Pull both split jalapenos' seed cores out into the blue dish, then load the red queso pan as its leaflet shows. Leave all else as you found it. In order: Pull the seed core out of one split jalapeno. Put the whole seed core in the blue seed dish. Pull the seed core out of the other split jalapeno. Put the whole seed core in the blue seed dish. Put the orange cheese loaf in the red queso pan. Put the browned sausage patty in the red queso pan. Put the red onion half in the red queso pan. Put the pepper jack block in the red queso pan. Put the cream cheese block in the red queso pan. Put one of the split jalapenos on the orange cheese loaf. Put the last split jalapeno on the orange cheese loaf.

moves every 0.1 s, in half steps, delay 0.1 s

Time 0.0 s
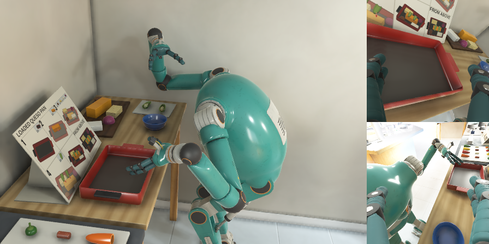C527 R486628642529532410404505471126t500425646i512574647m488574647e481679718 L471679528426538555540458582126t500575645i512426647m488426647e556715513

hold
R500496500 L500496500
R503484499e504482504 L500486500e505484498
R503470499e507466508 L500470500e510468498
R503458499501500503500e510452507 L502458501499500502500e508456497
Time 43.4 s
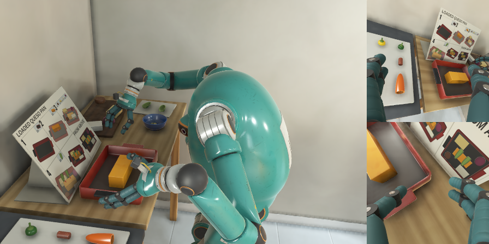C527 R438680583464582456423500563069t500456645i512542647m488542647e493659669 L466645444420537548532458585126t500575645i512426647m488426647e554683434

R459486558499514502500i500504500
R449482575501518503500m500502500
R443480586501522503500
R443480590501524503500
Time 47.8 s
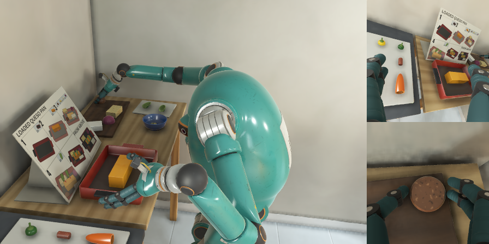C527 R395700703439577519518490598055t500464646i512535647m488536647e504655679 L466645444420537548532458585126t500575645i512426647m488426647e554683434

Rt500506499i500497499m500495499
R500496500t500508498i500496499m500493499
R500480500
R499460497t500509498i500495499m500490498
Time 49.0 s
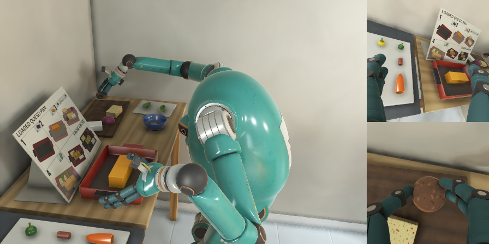C527 R404683677435576499486489598046t500468645i512526646m488535647e516649687 L466645444420537548532458585126t500575645i512426647m488426647e554683433

R536490399498462499500m500490499
R536490402498462499500t500506499
R535492401498462499500i500501500
R536492399500462500500
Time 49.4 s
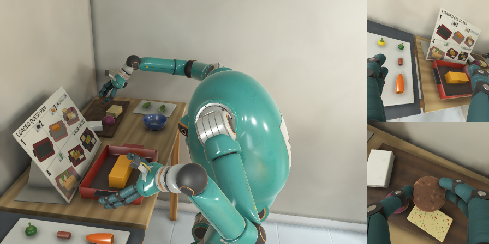C527 R412681655438576482460489591046t500468645i512526646m488535647e518649688 L466645444420537548532458585126t500575645i512426647m488426647e554683433

R536494399500462500500m500491498e490512493
R535494401500462500500
R535494401498462499500m500490498
R536496399499462497500
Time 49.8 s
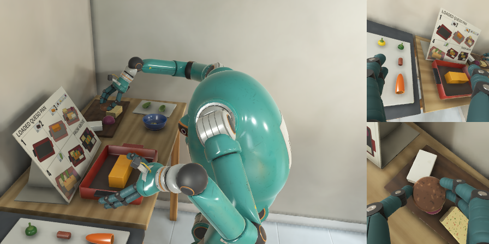C527 R419679633445576465436489576046t500468645i512527646m488535647e515651686 L466645444420537548532458585126t500575645i512426647m488426647e554683434

R536496399500462500500
R535496401500462500500
R535496401500462500500
R534498398500462500500
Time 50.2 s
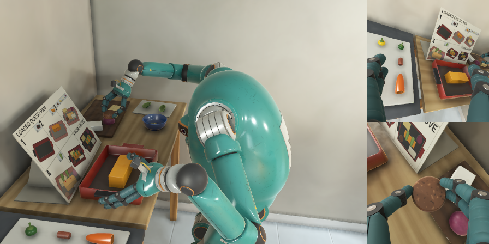C527 R427679611458577452417489555046t500468645i512527646m488535647e508654682 L466645444420537548532458585126t500575645i512426647m488426647e554683434

R534500398500462500500
R533500400500464500500
R535502401498464499500
R536502399498462499500
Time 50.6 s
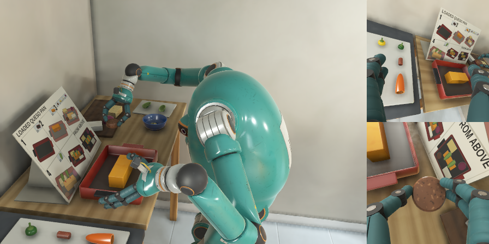C527 R435679589472577442406489531046t500468645i512527646m488535647e497658673 L466645444420537548532458585126t500575645i512426647m488426647e554683433

R534502398500462500500
R533504400500462500500
R533506400500464500500
R534506398500464500500
